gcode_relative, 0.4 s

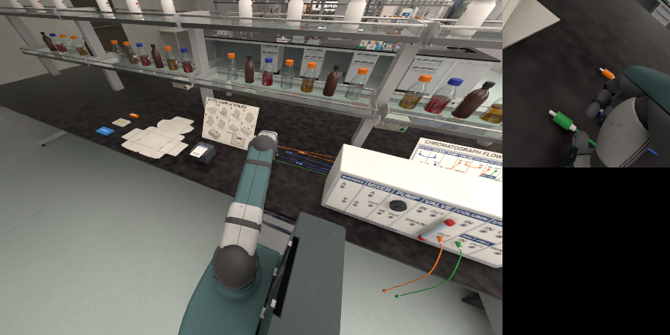R 214 -725 832, 13 0 -99, 1 -100 0, 12, tips 17 28 106, 18 66 108, 6 44 74. Base. Head -66 46. Camera -27 99 1595, 29 -64 -72, -91 -41 0

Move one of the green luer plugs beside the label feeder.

G91 G1 X16.1 Y-5.0 Z-16.7 A0.0 B-1.8 C-0.9 S10.9
